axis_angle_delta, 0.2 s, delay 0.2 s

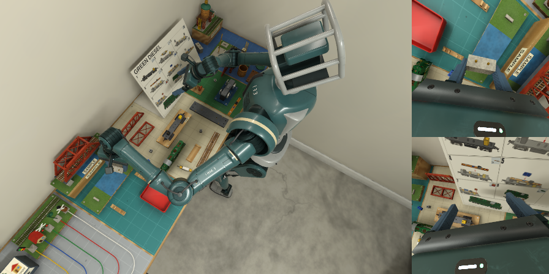R 462 68 183, 61 24 -75, 37 -93 0, 110. L 463 526 116, -1 21 -98, 95 30 5, 55. Base. Camera 90 640 1057, 12 -41 -90, -86 -49 11

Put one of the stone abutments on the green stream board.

right position: 0.0 0.0 0.0
left position: -0.2 5.0 -1.1; rotation: 0.87 0.29 -0.40 16.5; gripper: 4.7
base: 0.0 0.0 0.0
